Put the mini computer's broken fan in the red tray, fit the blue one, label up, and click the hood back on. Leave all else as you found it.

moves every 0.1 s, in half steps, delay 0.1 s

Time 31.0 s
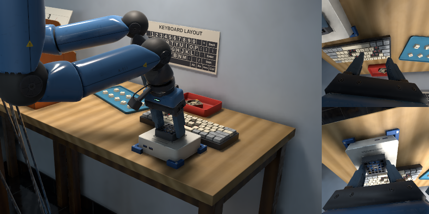C521 R510610492520595524422500562058e438556426 L501601534529594517451500587064e405554522

hold
hold
R498514499
R498506499
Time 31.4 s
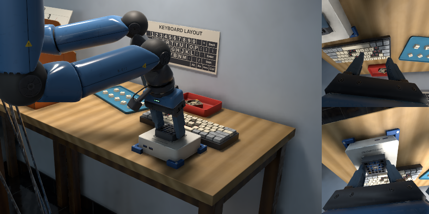C521 R510611492520595525422500562058e438556426 L501601534529594517451500587064e405554521

R498504499
hold
hold
hold
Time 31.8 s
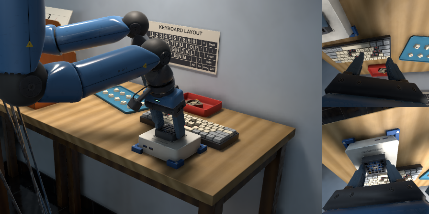C521 R510611492520595524422500562058e438557426 L501601535529594517451500587064e405555522

R500500500
R500498500
hold
R498496499
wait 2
R498498499
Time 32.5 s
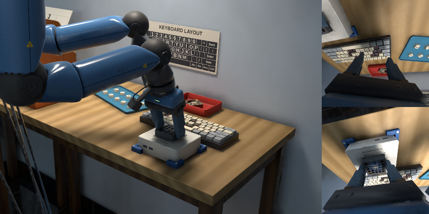C521 R510611492520595524422500562058e438556426 L502601535529594516451500587064e405554522

R498500499499500502516
hold
hold
R500500500
R500498500
